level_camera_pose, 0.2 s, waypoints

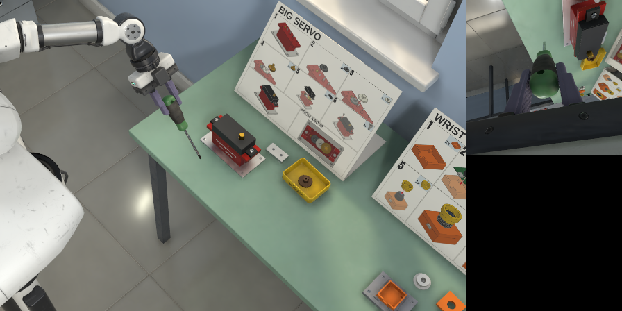R -91 1296 980, 43 84 -34, 71 -8 70, 32. Camera 1494, 4 84 54, 100 -5 0
R477824495543584466571492570032

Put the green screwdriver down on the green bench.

R475838497544583465563499578027
